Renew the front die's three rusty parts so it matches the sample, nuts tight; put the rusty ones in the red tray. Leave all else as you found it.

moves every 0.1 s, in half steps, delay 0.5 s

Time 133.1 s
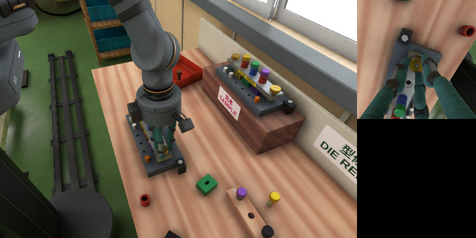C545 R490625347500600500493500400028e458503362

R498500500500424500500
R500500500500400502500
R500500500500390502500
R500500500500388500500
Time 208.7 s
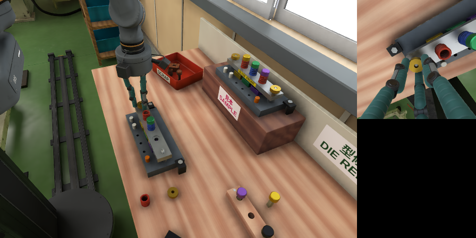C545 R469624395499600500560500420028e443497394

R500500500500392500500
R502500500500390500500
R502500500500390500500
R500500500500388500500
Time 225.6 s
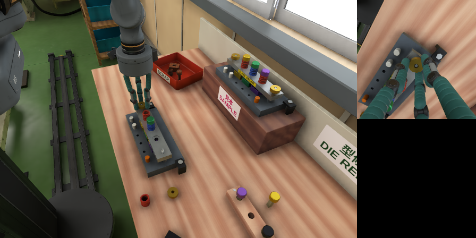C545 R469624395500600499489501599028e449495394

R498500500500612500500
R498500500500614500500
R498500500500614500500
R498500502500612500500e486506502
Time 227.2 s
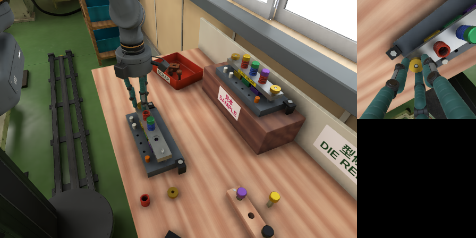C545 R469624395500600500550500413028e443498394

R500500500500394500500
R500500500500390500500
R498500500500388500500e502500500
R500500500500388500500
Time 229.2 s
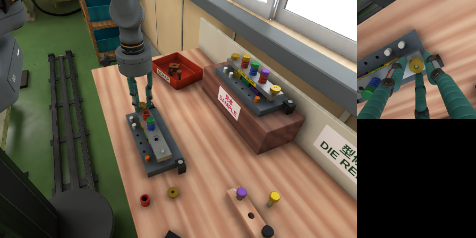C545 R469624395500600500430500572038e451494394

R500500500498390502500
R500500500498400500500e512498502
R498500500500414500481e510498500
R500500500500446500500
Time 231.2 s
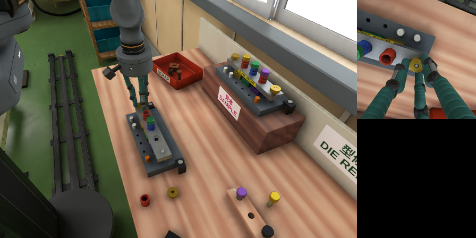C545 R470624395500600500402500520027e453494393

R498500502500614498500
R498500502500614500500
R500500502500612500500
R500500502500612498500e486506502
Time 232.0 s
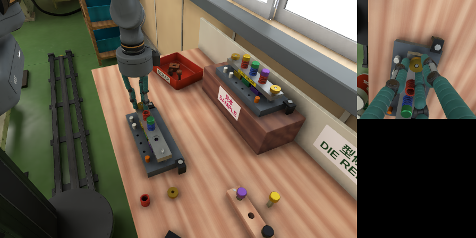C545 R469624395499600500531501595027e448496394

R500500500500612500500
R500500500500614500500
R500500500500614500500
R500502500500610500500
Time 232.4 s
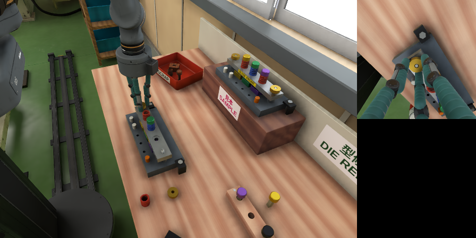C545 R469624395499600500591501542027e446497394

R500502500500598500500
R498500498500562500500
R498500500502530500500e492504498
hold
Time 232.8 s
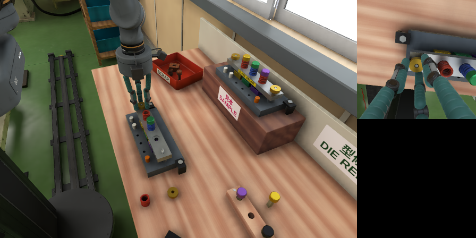C545 R469625395499600500593500463028e445497394

hold
R500500502500502500517
R500498502
hold
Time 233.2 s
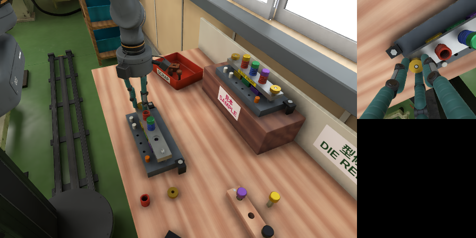C545 R470625395500600499554500416028e444498394

hold
hold
hold
hold
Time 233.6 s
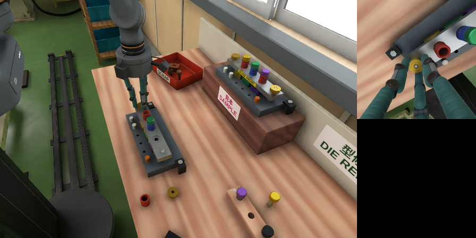C545 R469625395499600500551500414029e443498394

hold
R500484500
R500466500
R500444498500498500500
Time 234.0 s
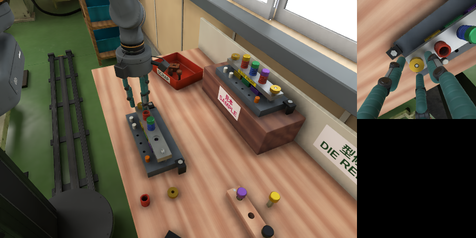C545 R469624395499600500550500414045e443498394

R502430490500492500500
R512428466500468500500
R523436442500444500500
R533466418500424502500
R539498404498410502500
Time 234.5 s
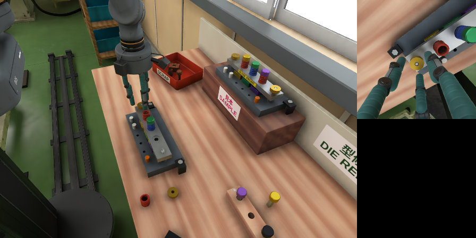C545 R469619395500600500551500414045e439493394

R541520402498406502500
R539528404500408500500
R537530404500408500500
R539528402498408498500
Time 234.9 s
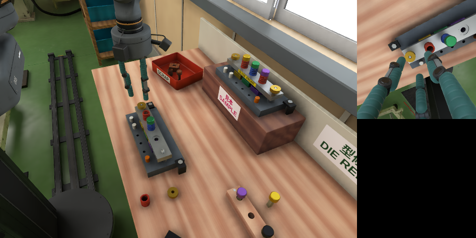C545 R472606389501600500568500427045e435486390

R539528404498408498500
R537530406500408500500e539534434
R537530406500408500500
R537532406498410500500
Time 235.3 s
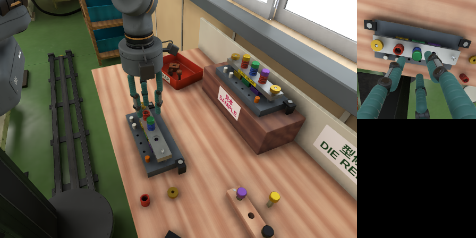C545 R480608368499600500599501485045e445488377

R535538412498414498500
R533544420500422498500
R525552436500438498500
R518556456498456498500
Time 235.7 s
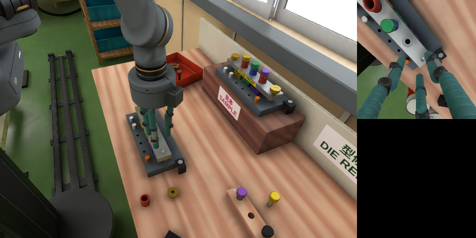C545 R488615348500600500586500551045e455495362

R510546478498476498500
R504530494
R500514500
hold
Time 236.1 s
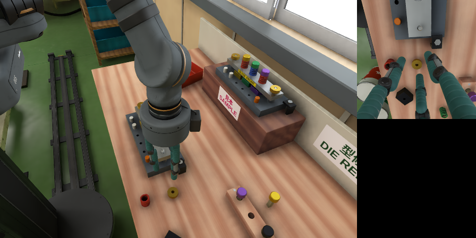C545 R496623329500600500540500592045e464503347

hold
hold
R500512500
R500522500
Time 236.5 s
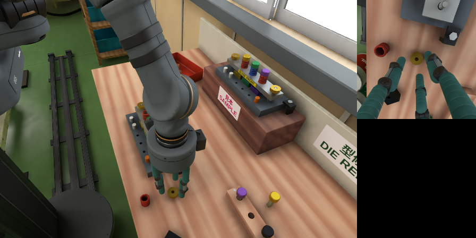C545 R498633323500600500520500598045e468511341

R500524500
R500520500
R500516500
R500512500500500500476
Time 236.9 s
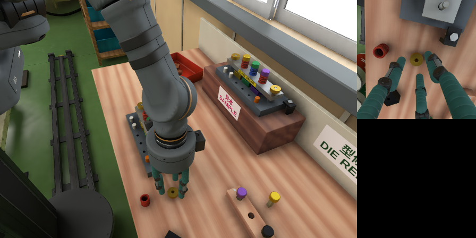C545 R498633323500600500520500598045e468512341

R500508500
hold
hold
hold
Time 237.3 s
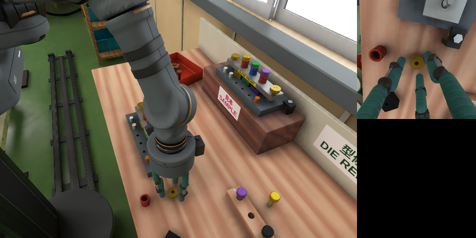C545 R498638323500600500520500598045e470515340

hold
hold
hold
R500484504500492500500
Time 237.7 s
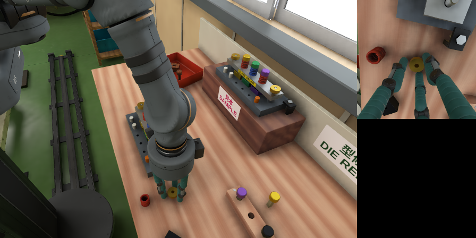C545 R498640323500600500520500598032e470517340

R498468508500478500500
R494458518500446502500
R490456528500416502500
R488458536500400502500
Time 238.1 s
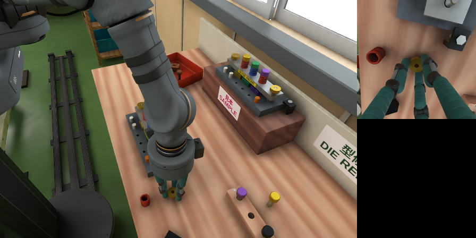C545 R498640323500600500520500598028e470517340

R488464538500396502500
R488468536500394502500
R488470536500394502500e490468526
R488470536500394502500e486468528
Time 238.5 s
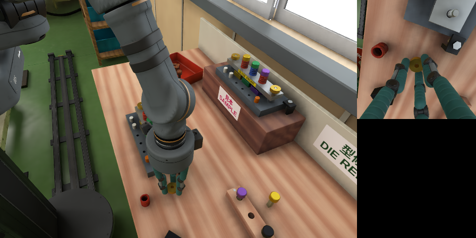C545 R497634325500600500501500600028e469511342

R488470538500394502500e488470528
R488470538502394502500e486470526
R488474536502396502500e490472522
R490482532500402500500
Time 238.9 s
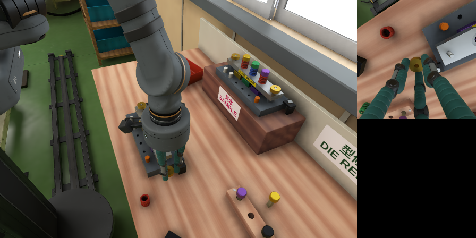C545 R495626333500600499431501573028e467502348

R492490528500414500500
R494502520500440502500
R496512510500470502500
R498512504502488500500
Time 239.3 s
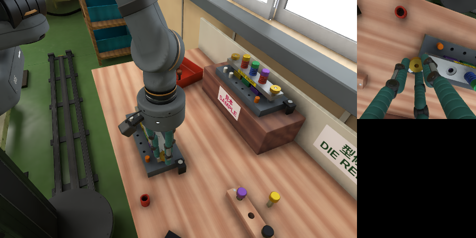C545 R492619342500600500400500493028e463494355

hold
hold
hold
R502506502
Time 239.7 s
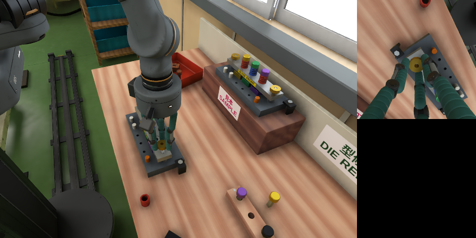C545 R490617346500600500417499444028e463492357

R502510502
R502512502
R500510500
R500512500
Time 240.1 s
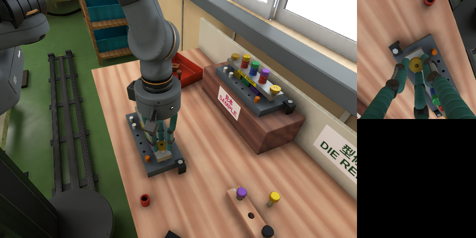C545 R490619347500600500420500440027e464493357

R500514500
R500512500498500500500
R500510500
hold
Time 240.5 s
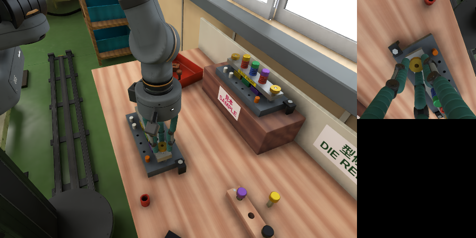C545 R490620347499600500420500440027e465494357

hold
R500506500500538500500
R500506500500576500500
R500506500500600500500
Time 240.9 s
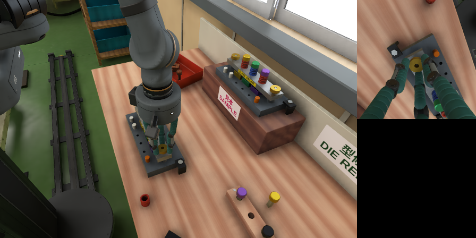C545 R490623347500600500420500440028e466496356

R498506500500610500500
R498506500500614500500
R498506500500614500500
R498506500500614500500
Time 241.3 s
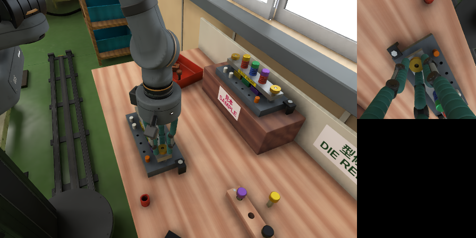C545 R490623347500600500414500449027e466496356

R498506500500614500500e492514506
R498506500500614500500
R498504500500614500500
R498504500500616500500
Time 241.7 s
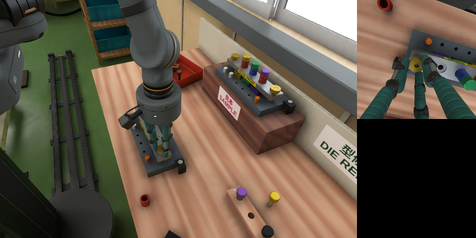C545 R490623347500600500403500523027e465497357

R498504500500614500500
R498504500500614500500
R500504500500614500500
R500504500500614500500
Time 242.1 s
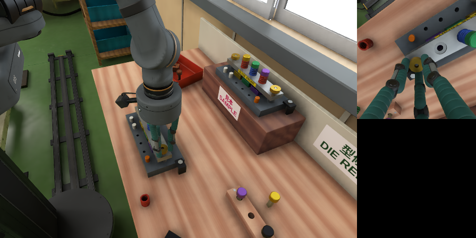C545 R490623347500600500452500588027e463499359

R500504500500614500500
R500504500500614500500e488510506
R500504500500614500500
R500504500500614498500
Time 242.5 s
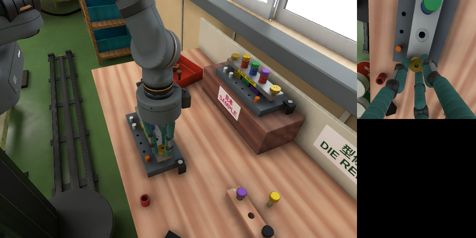C545 R490623347499600500533500594027e462500360

R500504500500616500500
R500504500500614500500
R500504500498616500500
R500504500498614500500
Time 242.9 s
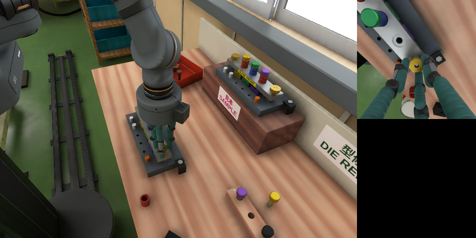C545 R490623347499600500596501529027e459502361

R500504500500612500500
R500504500500606500500
R500504500500592500500
R500504498500556500500
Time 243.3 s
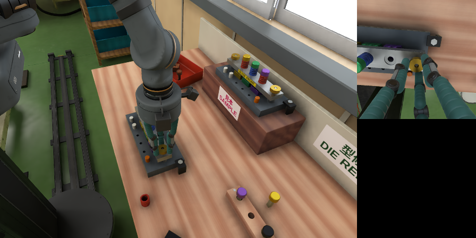C545 R490623347499600500586501448027e458502361

hold
R500504498500504500500
hold
R500504498500500500510
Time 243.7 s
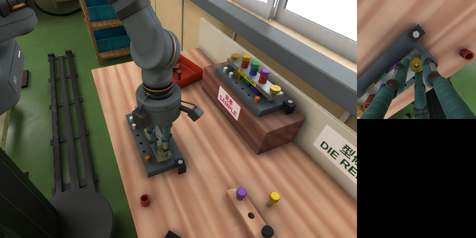C545 R490623347500600500531500405027e457503362

hold
R500504498500492500500
R500500500500462500500
R500498502500430500500e500500502
